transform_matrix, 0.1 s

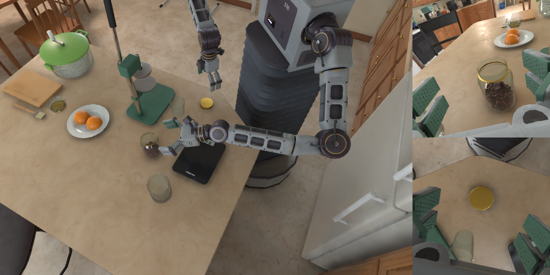R 424 35 159, -1 0 -100, -14 99 0, 112. L 697 267 153, 89 -35 -28, -36 -93 0, 112. Camera 719 865 1056, -17 -51 -84, -95 32 0
right matrix: -0.989 -0.144 -0.009 0.424 -0.144 0.990 -0.003 0.035 0.009 -0.001 -1.000 0.159; gripper: 0.112
left matrix: 0.259 -0.365 0.894 0.697 -0.099 -0.931 -0.351 0.267 0.961 0.003 -0.277 0.153; gripper: 0.112

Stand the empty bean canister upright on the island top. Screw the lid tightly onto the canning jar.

right matrix: -0.988 -0.153 0.001 0.434 -0.153 0.988 0.002 0.041 -0.001 0.002 -1.000 0.121
left matrix: 0.246 -0.348 0.904 0.692 -0.088 -0.937 -0.337 0.252 0.965 0.003 -0.261 0.146
